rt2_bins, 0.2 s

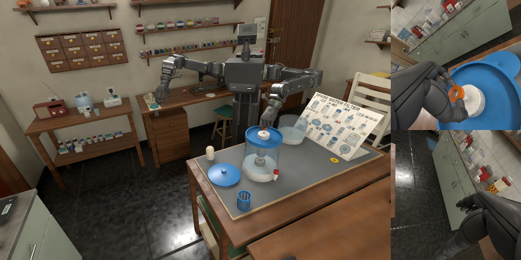R 611 -355 1133, 1 0 -100, 100 0 1, 81, tips 13 -10 103, 18 89 104, 3 90 105, -11 90 102, -24 88 86. L 633 220 1049, -1 0 -100, -94 35 1, 14, tips 14 -20 91, 14 -56 92, 5 -38 53, -8 -34 48, -18 -34 44. Base. Camera 1527 265 1570, -77 -37 -52, -39 92 -7

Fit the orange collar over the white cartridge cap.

0 128 128 128 128 128 128 0 128 128 128 128 128 128 128 128 128 128 128 128 128 128 128 127 128 121 127 126 128 255 128 128 128 128 128 128 128 128 128 128 128 128 128 128 128 128 128 128
